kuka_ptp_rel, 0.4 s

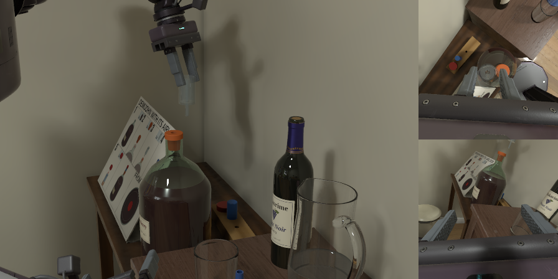R joints 5 50 -30 76 -70 53 145, 363 -184 207, 7 100 -7, 91 -3 41, 110. L joints 99 74 -84 126 -81 5 -73, 442 247 426, 28 -20 -94, -58 -81 0, 36. Torso joints 820. Base. Camera 538 -971 697, -4 95 -32, 100 4 0

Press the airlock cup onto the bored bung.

R: PTP_REL {A1 0.10, A2 -0.03, A3 -0.02, A4 -0.06, A5 -0.06, A6 0.00, A7 0.04}
L: PTP_REL {A1 3.53, A2 1.27, A3 -2.73, A4 8.45, A5 -0.34, A6 -1.74, A7 12.84}
L: GRIP(0.9)
